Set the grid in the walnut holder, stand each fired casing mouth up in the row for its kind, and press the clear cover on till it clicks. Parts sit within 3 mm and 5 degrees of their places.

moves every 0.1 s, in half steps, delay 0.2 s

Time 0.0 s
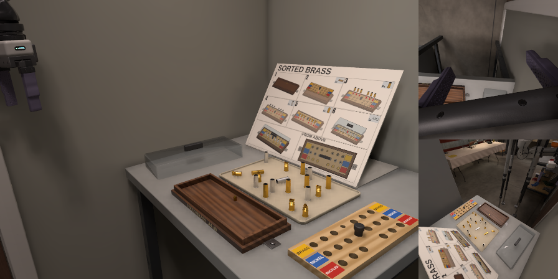C519 R402533411500600500423500564110e327501368

hold
B503498501
B512494504
B525488508
B538482512
B548477515
B555474518
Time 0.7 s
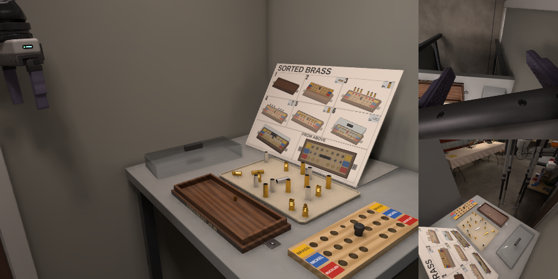C519 R407532416500600500422500562110e333501371

B559472519
B560471520
B557472519
B552475517
B544479514
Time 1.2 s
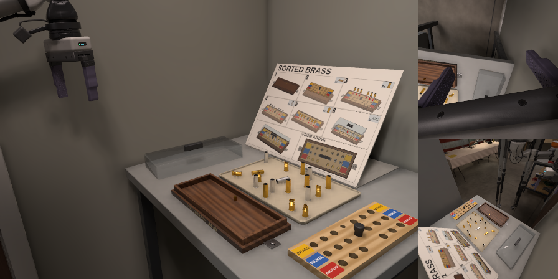C519 R425533432500600500418500557110e351501381

B533484511
B520490507
B508496503
hold
hold
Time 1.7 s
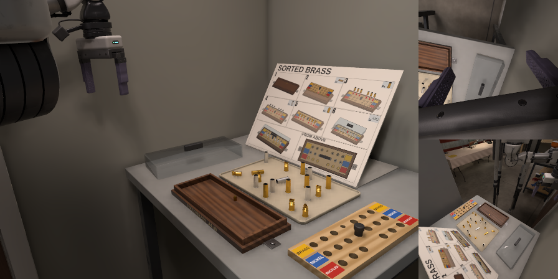C519 R436533443500600500416500554110e367501391

hold
hold
hold
hold
R517506491500488500460e500482498
R537512480500476500460e504452496
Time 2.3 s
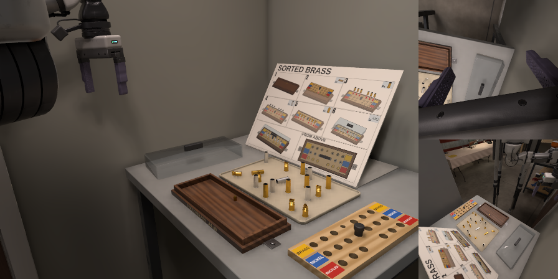C519 R435533443500600500416500554110e366501390

R560520466500460500460e514426499
R577526455500448500460e523436512
R587532450500440500460e530458526
R592534448500438498462
R594534448500436498500e547492549
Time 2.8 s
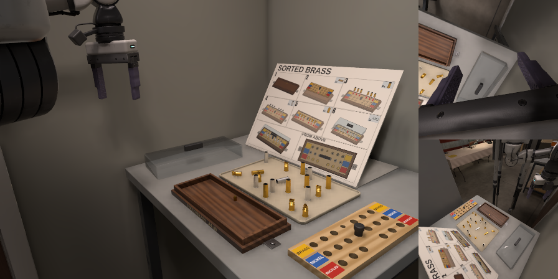C519 R446536437500600500405500531079e369489391

R594532448500436498500e555494554
R594532448498436500500e562490556
R594532448498436500500
R594532448500436498500
R594532448500436498500
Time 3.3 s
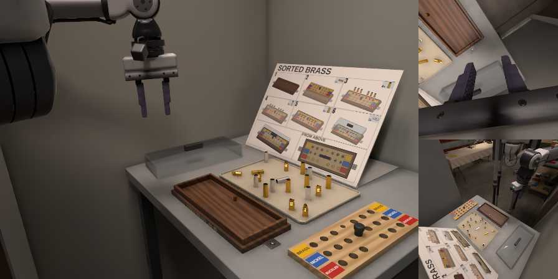C519 R470545424500600500403500476041e382485403

R594532448500436498500
R593530450500436500500
R593530450500436498500e603506545
R593530450500436498500e605528545
R594534448500436498500e608530539
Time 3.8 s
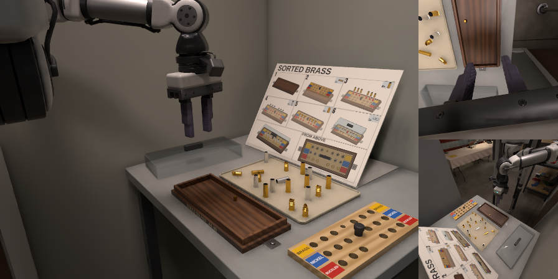C519 R494553410499600500431500428041e405479416

R594532448500436500500
R594532448500436500500
R594530448500436498500
R594532448500436498500
R594532448500436498500
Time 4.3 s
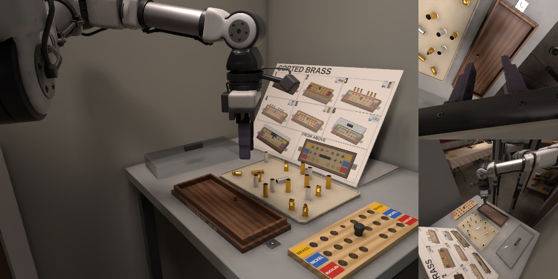C519 R520562396499600500486500401041e440484425

R594532448500436500500
R593532450500436500500
R593532450500436498500
R589532450500438498500
R581538453500444498500
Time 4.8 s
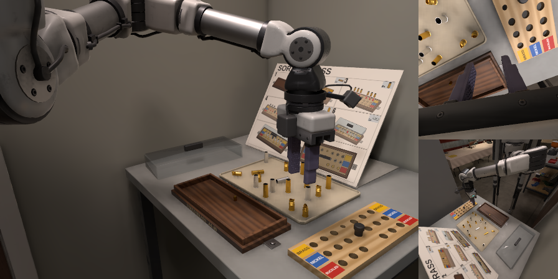C519 R542570384499600500536500407041e464486422

R569548462500454500500
R546550475500470500500
R523544487500484498500
R506526496500494498500
R502510500
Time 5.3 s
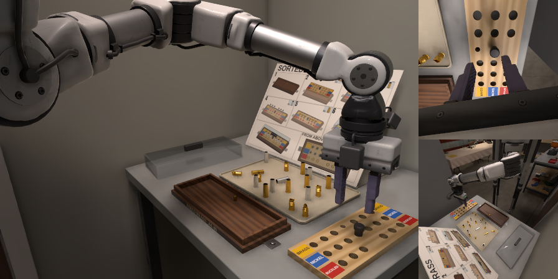C519 R561581374499600500572500431041e485493415

hold
hold
R502514496
R505528492502500500492
R504536494
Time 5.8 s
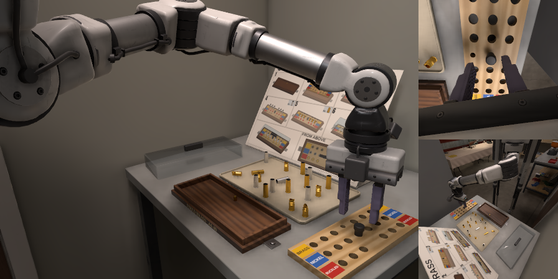C519 R562584373500600500574500433041e486495414

R502534498500500500460
R500522500
hold
hold
R498504500
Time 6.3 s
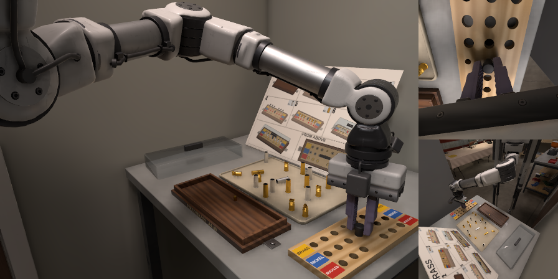C519 R563590372500600500574500433017e489499413

R496484502500502500500
R488462507500508500500
R469446520500524500500
R444446530500542500500
R421466545500558500500
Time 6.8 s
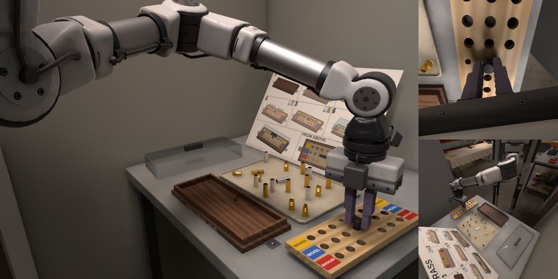C519 R560585374500600500569500427017e485495415

R408486552500570500500
R402498556500574502500
R402498554500574502500
R402498556500574500500
R402500556500574500500
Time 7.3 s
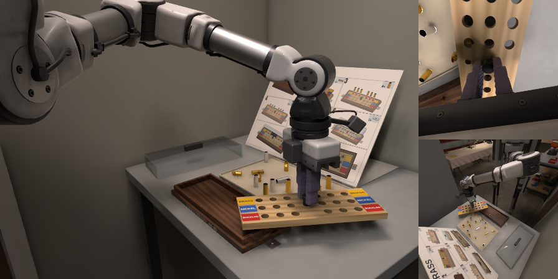C519 R540580385500600500523500403017e466490423

R400500556500574502500
R402500554500574502500
R406502552500570500500
R417506547500564500500
R438514534500548502500
